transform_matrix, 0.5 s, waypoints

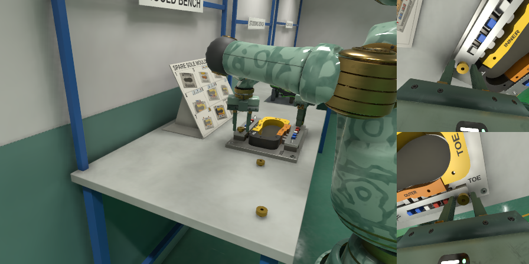R 413 -266 60, 0 0 -100, 24 -97 0, 37. L 524 -23 60, -1 0 -100, -79 -61 1, 36. Base. Camera -41 738 409, 67 -64 -37, -68 -73 3
right matrix: 0.971 0.239 0.001 0.413 0.239 -0.971 0.002 -0.266 0.001 -0.001 -1.000 0.060; gripper: 0.037
left matrix: 0.608 -0.794 -0.006 0.524 -0.794 -0.608 -0.005 -0.023 0.000 0.008 -1.000 0.060; gripper: 0.036
base: 0.000 0.000 0.000

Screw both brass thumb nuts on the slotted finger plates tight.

right matrix: 0.198 0.980 0.002 0.413 0.980 -0.198 0.000 -0.266 0.001 0.002 -1.000 0.060
left matrix: 0.977 0.213 -0.003 0.523 0.213 -0.977 -0.004 -0.022 -0.004 0.003 -1.000 0.060
